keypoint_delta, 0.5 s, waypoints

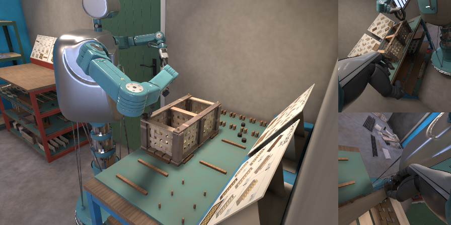R -102 451 929, 1 100 5, -99 1 12, 15, tips 15 32 124, 24 61 125, 6 65 125. L -34 375 1520, 0 100 0, -36 0 93, 25, tips 17 -19 107, 17 -75 107, 6 -43 74. Base. Camera 655, 1 43 91, 100 -2 0

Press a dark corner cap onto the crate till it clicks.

R500498500517500498483500502t500490500i499510500m500508500 L500500500501501496498501504t500500500i500500500m500500499
